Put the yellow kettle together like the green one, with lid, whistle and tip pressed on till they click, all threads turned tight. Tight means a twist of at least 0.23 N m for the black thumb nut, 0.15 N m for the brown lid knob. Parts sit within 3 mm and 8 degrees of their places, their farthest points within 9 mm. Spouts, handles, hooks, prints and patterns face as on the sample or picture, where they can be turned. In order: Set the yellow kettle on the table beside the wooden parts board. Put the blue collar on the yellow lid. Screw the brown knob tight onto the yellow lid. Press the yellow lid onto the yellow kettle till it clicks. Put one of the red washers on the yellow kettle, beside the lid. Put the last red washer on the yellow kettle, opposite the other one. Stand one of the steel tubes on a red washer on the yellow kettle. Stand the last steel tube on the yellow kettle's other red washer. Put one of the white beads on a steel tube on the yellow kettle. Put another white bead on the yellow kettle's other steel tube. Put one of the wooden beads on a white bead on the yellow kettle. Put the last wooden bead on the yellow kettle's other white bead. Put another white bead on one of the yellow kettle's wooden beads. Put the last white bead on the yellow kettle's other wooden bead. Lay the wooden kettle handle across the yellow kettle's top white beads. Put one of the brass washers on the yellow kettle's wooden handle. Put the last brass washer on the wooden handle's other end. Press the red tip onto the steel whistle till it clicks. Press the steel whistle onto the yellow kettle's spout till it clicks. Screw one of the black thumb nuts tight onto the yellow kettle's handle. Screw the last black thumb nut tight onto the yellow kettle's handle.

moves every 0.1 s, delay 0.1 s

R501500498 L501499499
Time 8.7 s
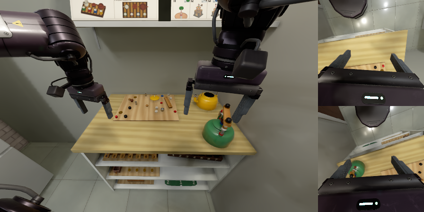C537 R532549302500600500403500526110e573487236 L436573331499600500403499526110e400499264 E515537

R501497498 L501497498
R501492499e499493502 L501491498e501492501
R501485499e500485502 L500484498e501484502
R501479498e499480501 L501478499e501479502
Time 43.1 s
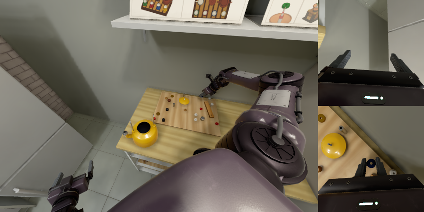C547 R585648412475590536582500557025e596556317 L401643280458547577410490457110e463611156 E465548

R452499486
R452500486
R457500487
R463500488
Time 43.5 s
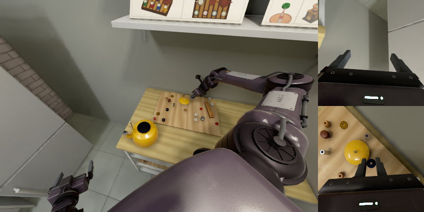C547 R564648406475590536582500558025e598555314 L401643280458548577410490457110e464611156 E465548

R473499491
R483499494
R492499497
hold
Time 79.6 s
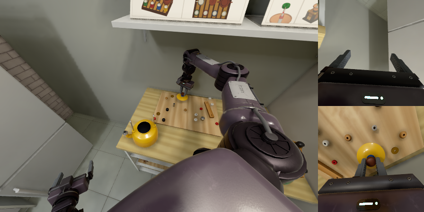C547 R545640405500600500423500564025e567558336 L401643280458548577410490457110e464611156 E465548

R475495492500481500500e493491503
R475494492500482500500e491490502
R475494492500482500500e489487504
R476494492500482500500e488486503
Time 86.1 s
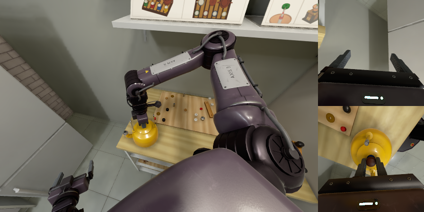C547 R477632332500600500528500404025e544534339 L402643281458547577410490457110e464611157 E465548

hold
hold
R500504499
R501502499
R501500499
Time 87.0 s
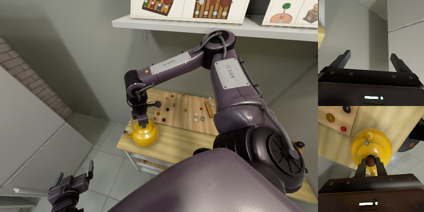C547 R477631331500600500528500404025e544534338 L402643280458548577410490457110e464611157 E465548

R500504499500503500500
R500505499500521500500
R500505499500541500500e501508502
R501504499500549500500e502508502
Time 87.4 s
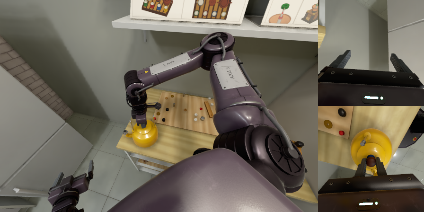C547 R476632332500600500507500400025e544535339 L402643281458547577410490457110e464611157 E465548

R502504500500547500500e502508502
R502504500500530500500
hold
R501504500500502500500
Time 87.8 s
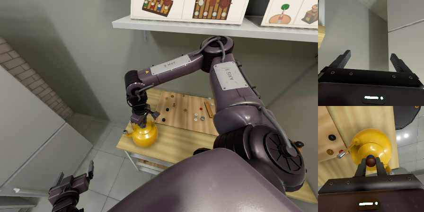C547 R476632332500600500454500411025e545538340 L402644281458547577410490457110e464611157 E465548

hold
R501504500500500500511
hold
hold
hold
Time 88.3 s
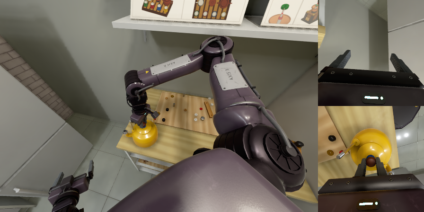C547 R476632332500600500454500411027e545538340 L402644281458547577410490457110e464611157 E465548

hold
hold
hold
hold
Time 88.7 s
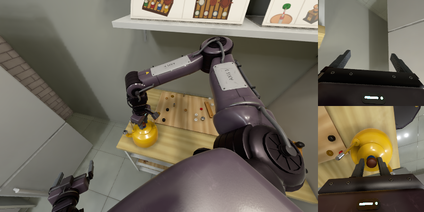C547 R477633331500600500454500411036e545538339 L402643280458548577410490457110e465611156 E465548

R500497499
R500494498500496500500
R500495498500477500500
R501498498500457500500
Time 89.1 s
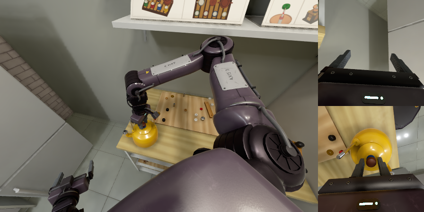C547 R477632331500600500456500410036e545538339 L402644280458548577410490457110e465611157 E465548

R501500499500448500500e497491498
R500500499500446500500
R500499499500446500500
R501499499500449500500e496490497
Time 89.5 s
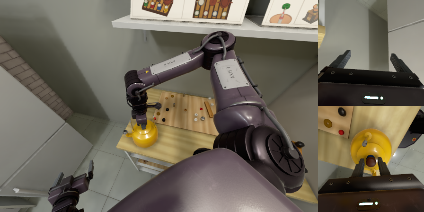C547 R477632331500600500527500404036e544535338 L402643280458548577410490457110e464611157 E465548

R501499499500469500500
R500499499500490500500
hold
R501500500501500500464
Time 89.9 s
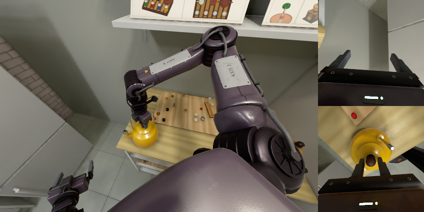C547 R477631331500600499569499427036e544532338 L402643281458547577410490457110e465611157 E465548

hold
hold
hold
hold
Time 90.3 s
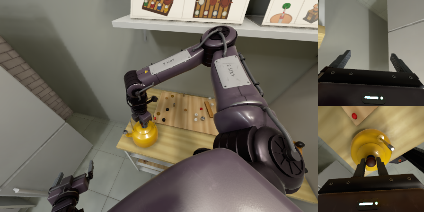C547 R477631331500600500569500428026e543532338 L402643280458548577410490457110e464611157 E465548

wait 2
R500502499
R500504499500504500500
R500505499500523500500
R500505499500543500500
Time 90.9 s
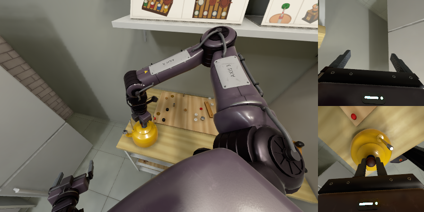C547 R476632331500600500564500423026e543532338 L402643281458547577410490457110e464611157 E465548

R500505499500553501500e503511503
R500505499500555501500e501510502
R500505499500555500500e502512503
R500505499500551500500e500510502
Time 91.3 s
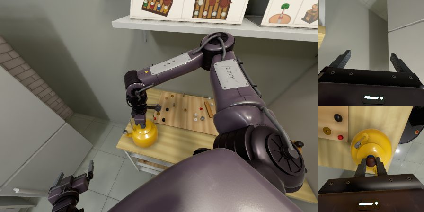C547 R476632332500600501492501400026e544535339 L401643281458548577410490457110e464611157 E465548

R501504499499533500500
R501504499499513500500
hold
hold
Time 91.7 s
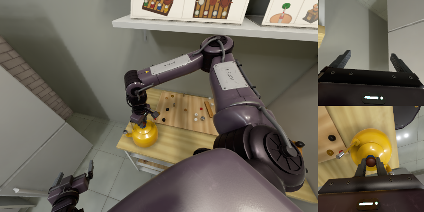C547 R476632331500600500454500411025e545538339 L402643281458547577410490457110e464611157 E465548

R501503498500500500511
hold
hold
hold
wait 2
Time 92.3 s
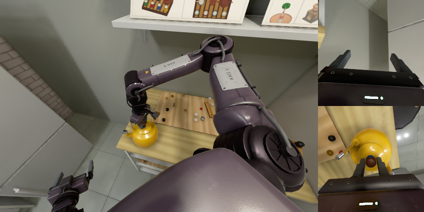C547 R477633331500600500454500411036e545538339 L402643281458548577410490457110e464611157 E465548

R501499499
hold
hold
hold
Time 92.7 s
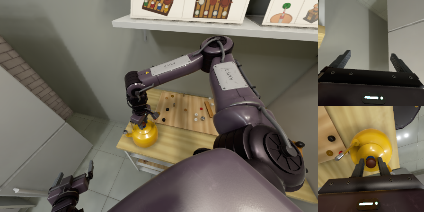C547 R477633331500600500454500411036e545538339 L402643280458547577410490457110e464611157 E465548

R500497499
R500494499500497500500e498490498
R501495499500477500500e495483496
R500498499500456500500e496486497
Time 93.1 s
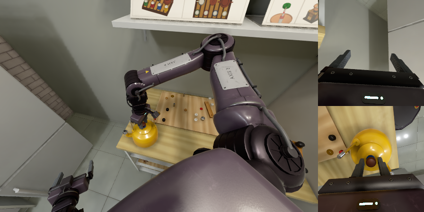C547 R477631331500600500460500408036e545536339 L402643280458548577410490457110e464611156 E465548

R500499499500448500500
R501499499500447500500
R501500499500446500500
R501500499500449500500
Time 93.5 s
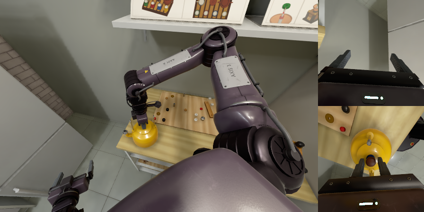C547 R477631331500600500546500411036e543531337 L402643280458548577410490457110e464611157 E465548

R500499499500469500500
R500499499500490500500
hold
R501500499500500501464
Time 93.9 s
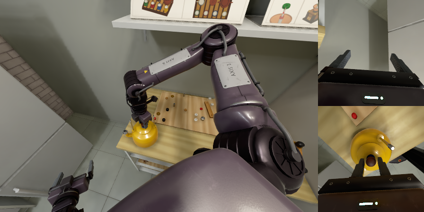C547 R477631331500600500569500428036e543530337 L402643280458548577410490457110e465611157 E465548

hold
hold
hold
R500499499
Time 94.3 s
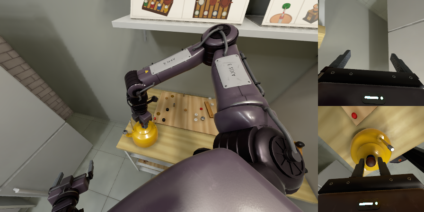C547 R477631331500600500569500428026e544531337 L402643280458548577410490457110e464611157 E465548

hold
hold
R500502499
R500504499500504500500
R500505499500523500500
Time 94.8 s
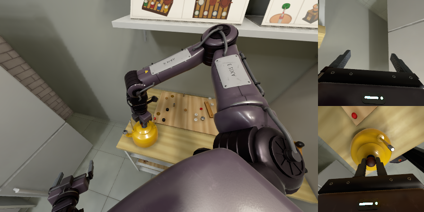C547 R476632331500600500569500427025e543531337 L402643281458547577410490457110e464611157 E465548

R500505499500544499500e499509503
R501505500500554499500e500510503
R501504500500556500500e502511503
R501503499500556500500e503511503
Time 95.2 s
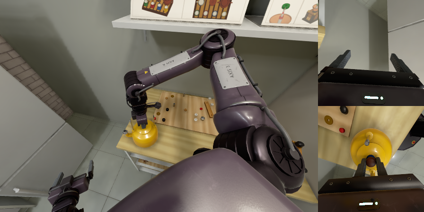C547 R476632331500600500513500401026e544533338 L402643281458548577410490457110e464611157 E465548

R502502499500552500500
R501502499500533500500
R501501500500513500500
hold
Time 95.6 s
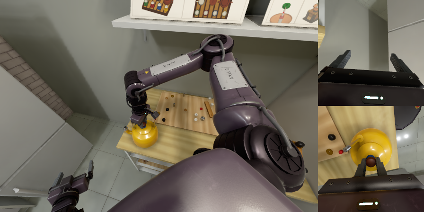C547 R476632331500600500455500411026e544537339 L402643281458547577410490457110e464611157 E465548

hold
R501501499500501500511
hold
hold
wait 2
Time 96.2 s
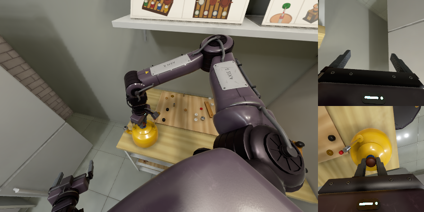C547 R477632331500600500455500411034e545537339 L402643281458548577410490457110e464611157 E465548

hold
hold
hold
R501491499
R500480499e502486497
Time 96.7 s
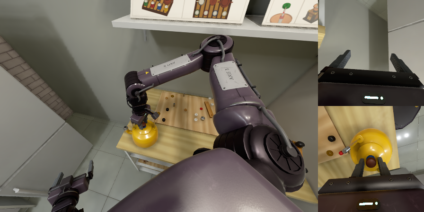C547 R477632331500600500454500411037e545537339 L402643280458548577410490457110e464611157 E465548

R500464499e504473493
R502453500500499500504e506464488
R506454505499497499500e508460484
R512461511499494498500e510470486
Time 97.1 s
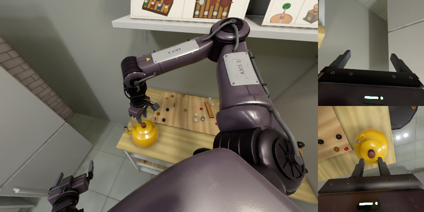C547 R478614332500600500456500410037e548522334 L402643280458547577410490457110e465611157 E465548

R522478522499489496500e512486492
R531495531498485494500e511497497
R534505535498483494500e509501499
R534510534499482494500e506502500
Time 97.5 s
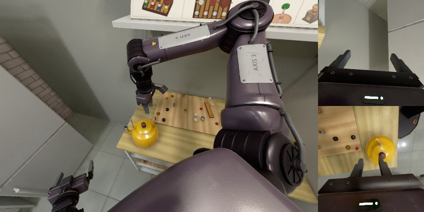C547 R489609344508600498475500403041e554519331 L402643281458548577410490457110e464611157 E465548

R534513533500482494500e503503501
R534515532500482494500e502503501
R536517530500483494500
R537517528501483494500
